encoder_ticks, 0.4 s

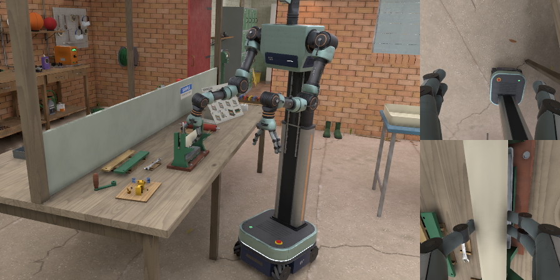R joints 25 -4 61 -16 -79 -116, 586 -251 134, 12 -23 -97, -47 84 -26, 41, tips 0 -28 144, 12 30 146, -12 30 146. L joints 15 -1 91 -1 -105 90, 508 242 203, 0 0 -100, 0 -100 0, 126, tips 0 75 145, 12 -74 147, -12 -74 147. Torso joints 942. Base. Camera 1920 1356 800, -65 -70 -31, -74 67 3
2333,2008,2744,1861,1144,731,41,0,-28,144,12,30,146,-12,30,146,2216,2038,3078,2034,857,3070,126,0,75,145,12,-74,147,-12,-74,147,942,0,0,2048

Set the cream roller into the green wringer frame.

2336,2010,2731,1862,1154,734,27,0,-17,141,12,19,144,-12,19,144,2217,2037,3078,2033,857,3070,126,0,75,145,12,-74,147,-12,-74,147,943,0,0,2048
